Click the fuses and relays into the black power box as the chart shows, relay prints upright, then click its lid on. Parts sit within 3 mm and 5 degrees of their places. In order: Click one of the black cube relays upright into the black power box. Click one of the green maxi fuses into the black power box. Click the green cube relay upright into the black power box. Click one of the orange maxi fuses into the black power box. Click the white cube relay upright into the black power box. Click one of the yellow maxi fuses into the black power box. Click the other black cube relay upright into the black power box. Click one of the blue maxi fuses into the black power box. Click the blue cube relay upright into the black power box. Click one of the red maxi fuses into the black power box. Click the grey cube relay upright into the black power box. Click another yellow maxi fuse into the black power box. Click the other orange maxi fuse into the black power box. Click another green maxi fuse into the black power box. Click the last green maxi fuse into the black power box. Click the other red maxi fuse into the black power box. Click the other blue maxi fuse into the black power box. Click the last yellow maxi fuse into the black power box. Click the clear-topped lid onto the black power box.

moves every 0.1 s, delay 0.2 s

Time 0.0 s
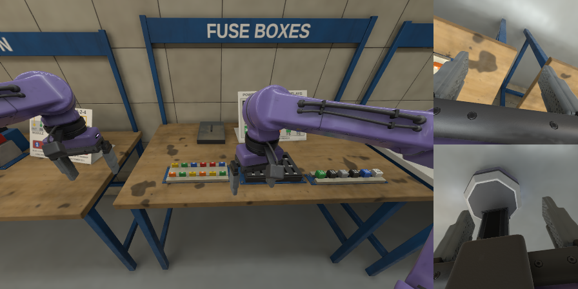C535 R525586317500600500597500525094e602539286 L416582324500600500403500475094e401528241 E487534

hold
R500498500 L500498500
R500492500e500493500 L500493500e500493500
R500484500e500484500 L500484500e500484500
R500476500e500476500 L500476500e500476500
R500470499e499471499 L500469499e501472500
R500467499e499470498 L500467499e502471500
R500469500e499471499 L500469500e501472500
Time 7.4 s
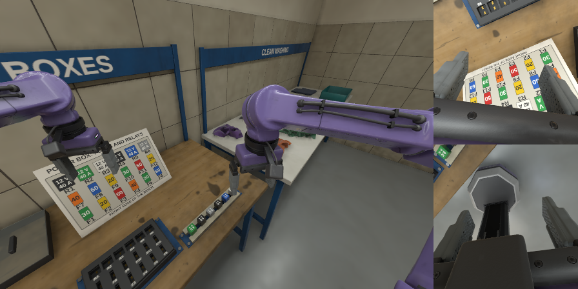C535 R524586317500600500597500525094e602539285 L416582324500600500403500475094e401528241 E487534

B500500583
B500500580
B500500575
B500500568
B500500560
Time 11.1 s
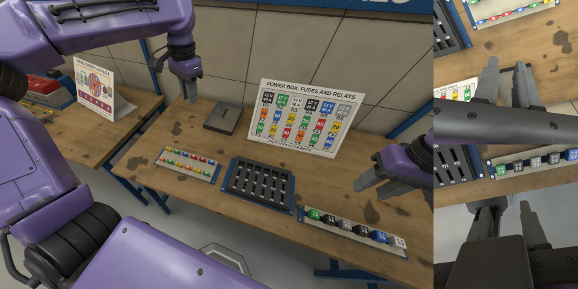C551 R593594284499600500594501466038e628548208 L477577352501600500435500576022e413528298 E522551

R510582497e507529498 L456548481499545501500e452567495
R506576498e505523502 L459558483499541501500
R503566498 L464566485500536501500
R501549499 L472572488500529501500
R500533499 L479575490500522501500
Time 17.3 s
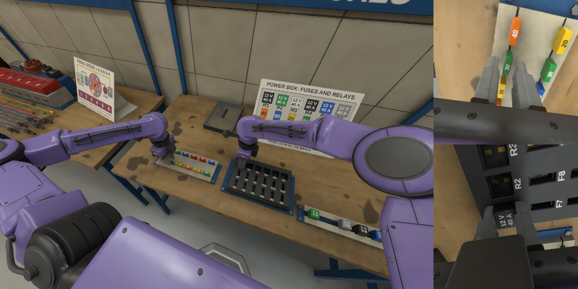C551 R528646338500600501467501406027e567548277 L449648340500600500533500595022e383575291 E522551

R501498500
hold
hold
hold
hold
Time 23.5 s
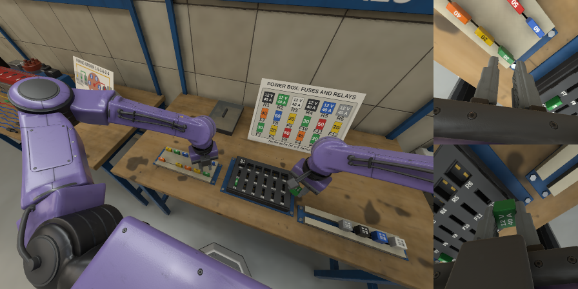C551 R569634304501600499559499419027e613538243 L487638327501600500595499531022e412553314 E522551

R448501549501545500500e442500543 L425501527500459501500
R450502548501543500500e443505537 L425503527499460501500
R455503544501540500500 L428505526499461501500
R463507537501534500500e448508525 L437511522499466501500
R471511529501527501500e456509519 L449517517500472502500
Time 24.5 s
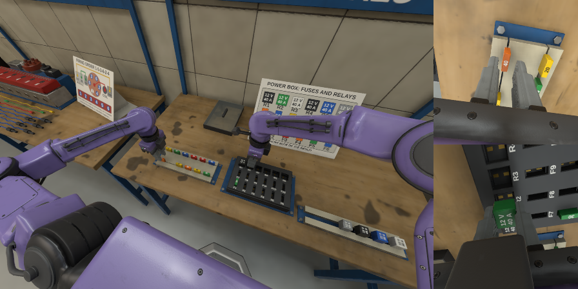C551 R537639334500600500467500405027e572540271 L439645343501600500533500594022e380583283 E522551

hold
R500505500500499500500 L500500500
R500510500
R500513500
R500513500
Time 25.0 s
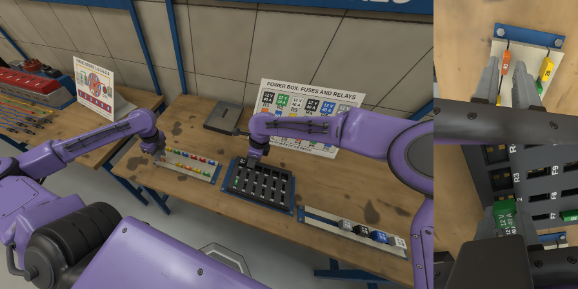C551 R537641334500600500467500406027e572540272 L438646344500600500533500594022e380583283 E522551

R500515500
R500518500 L500501500
R500516500 L500508501
L500515501
R500504500 L500515502
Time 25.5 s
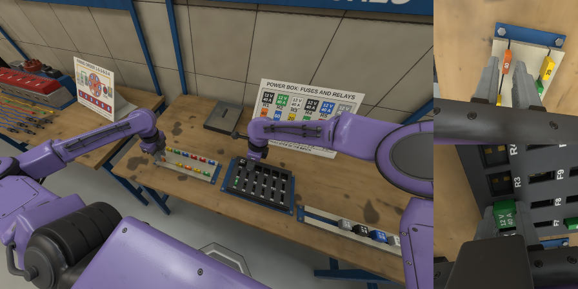C551 R537646335500600501467501405027e571543274 L438646344500600500534500594022e380583284 E522551

R500499500 L501510502
R500498500
hold
hold
hold
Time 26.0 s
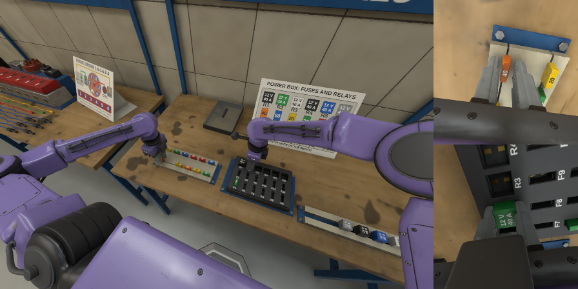C551 R537646334500600500467500405027e570543273 L438650344500600500533500594022e380582284 E522551

hold
R500498500500500500511 L500500499500499500478
hold
hold
L500500500
R501499500e505501500 L500498500
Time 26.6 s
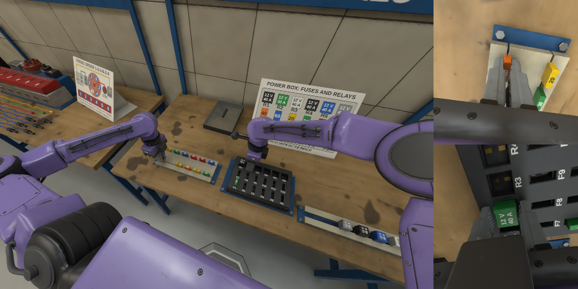C551 R537645334500600500467500405038e570543273 L438650343500600500533500594008e380582284 E522551

R501491500 L500490500
R504482497500498500500 L503478500500502500500
R520477487500492500500 L516464496500509500500
R539479474500484500500e538477475 L533456492500517500500
R557486464500477500500e553478468 L555464487500528500500
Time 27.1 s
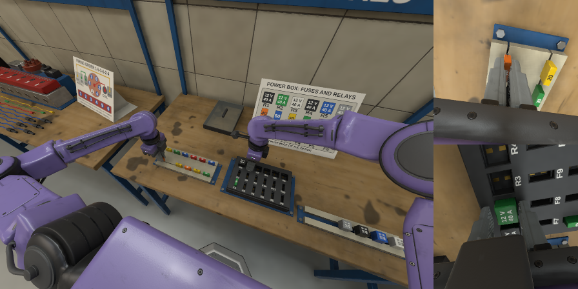C551 R537643334500600500468500405038e571542272 L438648343500600500533500594008e380583283 E522551

R566493458500474501500e560484463 L571477484500536500500
R569498457499472500500e560490460 L581491482500542500500
R569500456499472500500e559496456 L584498482500544500500
R568501456499472499500e557501452 L584500481499544499500
R568501455499472500500e555506447 L584500481499544498500e569472545
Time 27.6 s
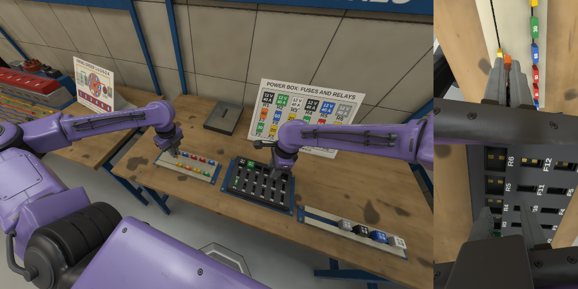C551 R559637320500600501498501400038e591533260 L460635339499600500567500574008e389564298 E522551

R569501455499472500500e551511443 L585500480499544498500e571483539
R569501455499472500500e547515438 L586500480500544498500e574491533
R569501456500472499500e542520435 L584501481500543498500e574497527
R568501456499472499500e537526432 L579502482500541498500e571504521
R568501456499472499500e532531431 L567506484500535498500e561509515
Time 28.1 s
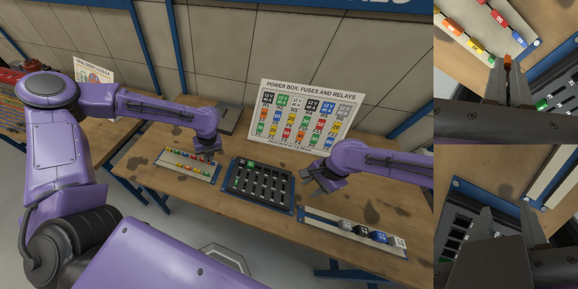C551 R588637302499600501538501408038e615536237 L496634332499600500598501518008e419551317 E522551

R568501455499472499500e525537430 L553511488500528499500e549513510
R569501455499472499500e519544430 L533514493500518499500
R566501456499473499500e513552434 L517515497
R555501464499478499500e507550448 L506510500
R541502472499483499500e503551462
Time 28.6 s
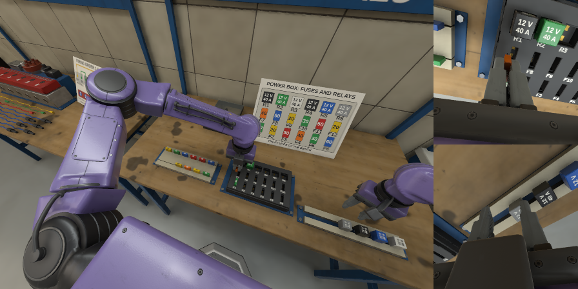C551 R617637284499600501572501431038e629550207 L522637325499600500595501470008e444553324 E522551

R531502479498486499500e500571472
R527502482498488499500e496582479
R529505481499488499500e492572484
R534512477499487499500e489547484
R534518476499487499500e491525487
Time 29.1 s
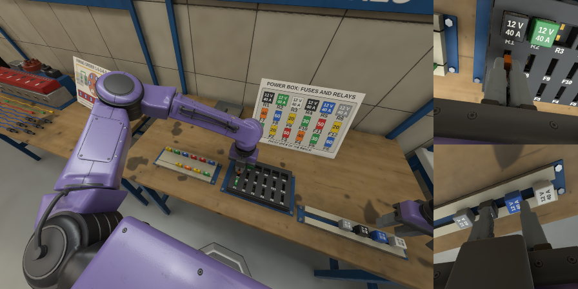C551 R636637273499600501588501453038e631578189 L524640325500600500595500467008e446555324 E522551

R525519482499491499500e494511491
R514518490499495499500e497504495
Re500498499
hold
R500501499
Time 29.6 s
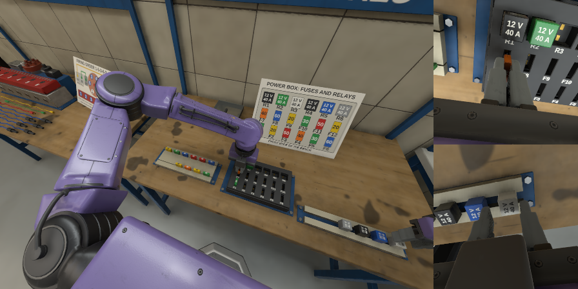C551 R647643266499600501594501467038e627591184 L524640326500600500595500467008e446555325 E522551

hold
hold
L500505499500501500500
L500510499
L500514499
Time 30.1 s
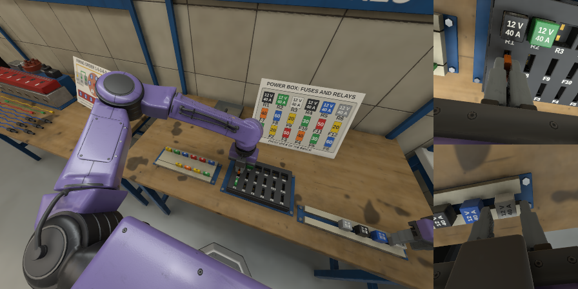C551 R647644265500600500595500467038e627591183 L524640325500600500595500467008e446555324 E522551

L500514499
L500515500
R500502500 L500516500
R500510500 L500514500
R501519501e502493501
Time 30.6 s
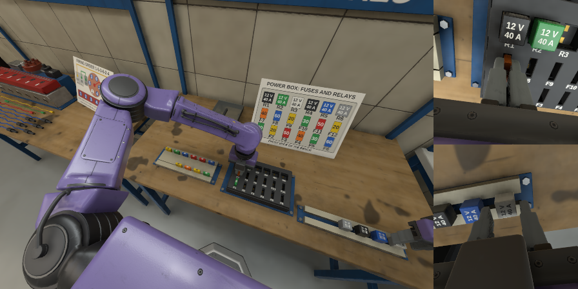C551 R648644265500600500595500467038e628591184 L524644325500600500594500467008e447557325 E522551

R501519501e503489502 L500503500
R501513501e503487501 L500499500
R501505501500501500500e501496501 L500498500
Re500498499
hold
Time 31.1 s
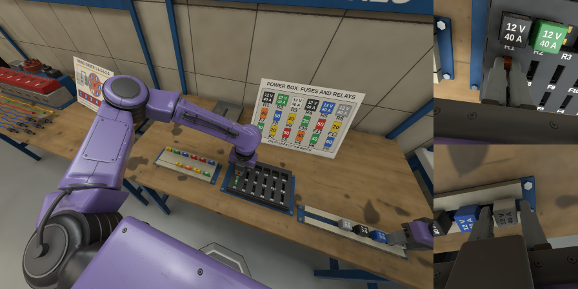C551 R648650265500600500594500467038e628588184 L524646325500600500594500467008e447558325 E522551

hold
hold
R499500500500500500462 L500498500500500500514
hold
hold
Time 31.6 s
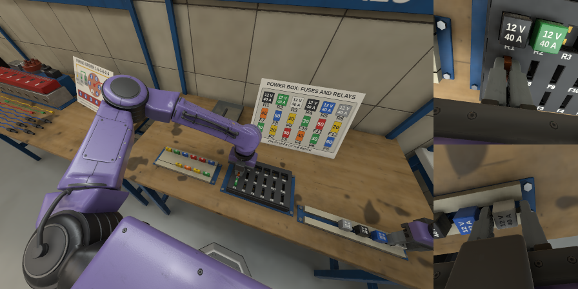C551 R648650265500600500594500467038e628588183 L524646325500600500594500467008e447558325 E522551

R500500500
hold
hold
R500498500 L500499500
R500490500 L499492500
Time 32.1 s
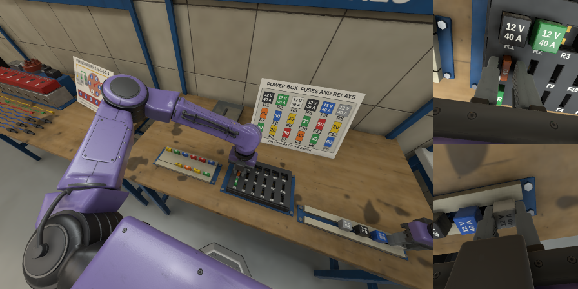C551 R647650265500600500594500467027e628587184 L524645325500600500594500467022e447557325 E522551

R498480501 L494484502500497500500
R489466507500504500500 L476480510500487500500e472489496
R477457515500510500500 L455482518500475500500e454488493
R459463527500518500500 L438488526500466500500e440491489
R444475537499524500500 L429494529500461500500e436495485
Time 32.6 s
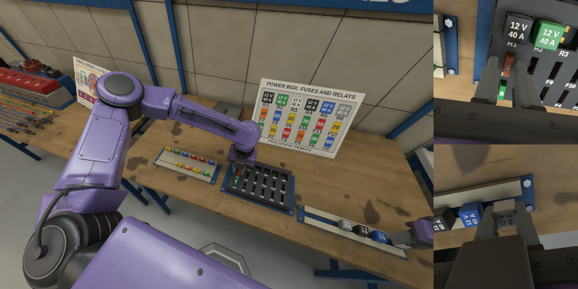C551 R646645266500600500594500466027e628587184 L522641326500600500596500471022e444555324 E522551

R436489542500528500500 L426499530500459500500e435500481
R434496544500530501500 L426500530500459500500e437504477
R433500544501530501500 L426501530500459500500e442509474
R432501545501530501500 L426500530499459501500e445512471
R431501545501530501500 L426501530499459501500e450516470
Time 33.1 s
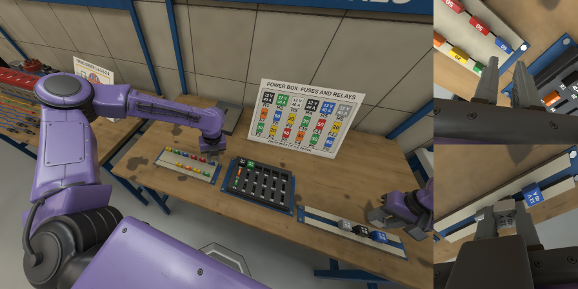C551 R625635280501600499577499436027e632563198 L494638337501600500597499525022e417553317 E522551

R431500545501530501500 L426501530499459501500e454519469
R431500545501530501500 L427502530500459501500e459522469
R432500545502530501500 L429504529500460501500
R432500545502530501500e457480565 L438510526500465501500
R432500546502530501500e453485561 L450517520500472501500
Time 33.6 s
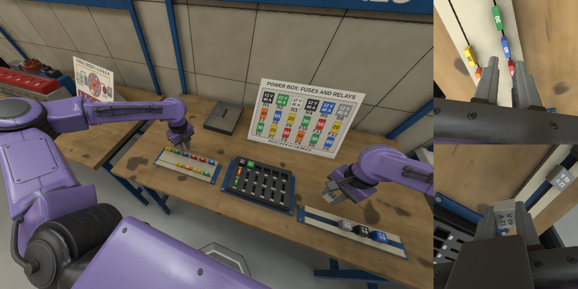C551 R596635298501600499542499409027e623543228 L463638350501600500566499575022e396560304 E522551

R432500546501530501500e449491558 L468520513500482501500
R433500545501530501500e445496553 L483519506
R435500544501528501500e445500547 L494512502
R440502540501526500500e442501541
R449506534501522500500e442501533 L500501500
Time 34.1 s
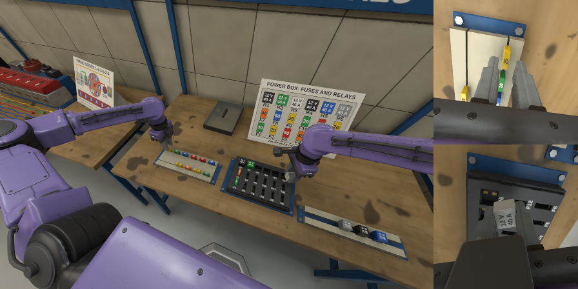C551 R567635317500600499499499400027e602537254 L443644358501600500533500594022e389567297 E522551

R460511527501518500500e446500524
R476514517501511501500e460501516
R489513510
R498509504
R500504502501501500500
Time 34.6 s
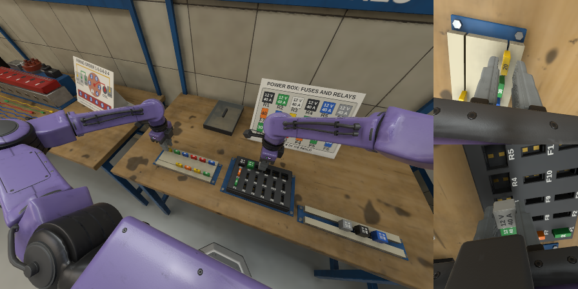C551 R546638330500600499468499405027e579537268 L443646358500600500533500594022e389567298 E522551

hold
hold
hold
R500505499
R500510499
